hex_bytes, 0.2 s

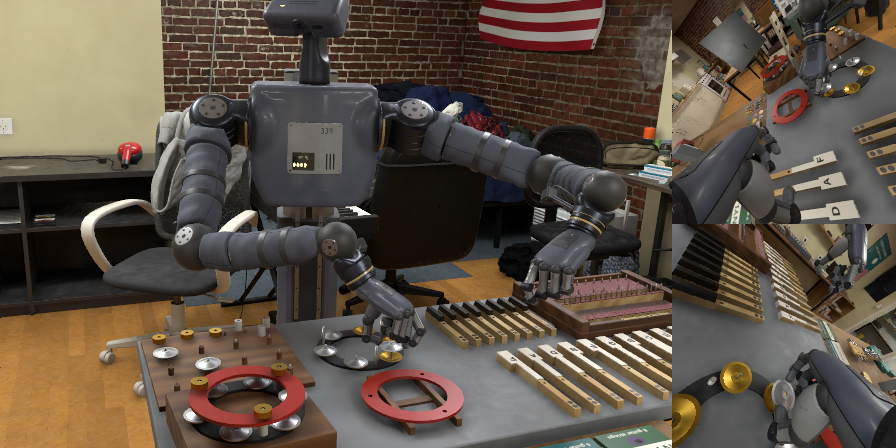R 118 559 1159, 1 100 -9, 96 -3 -27, 22, tips 17 21 107, 17 71 108, 6 45 65, -10 43 58, -22 41 52. L 383 453 1135, 0 100 0, 82 0 57, 31, tips 16 -15 107, 16 -79 108, 6 -44 74, -9 -40 66, -21 -39 59. Base. Camera 584, 1 27 96, 100 -3 0

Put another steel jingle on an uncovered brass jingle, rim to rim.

8047F9805800800800ED87EB804802800800800800800800800800800800800800800800800800800800AE6800800800800800800800800800800800800800800800800800800
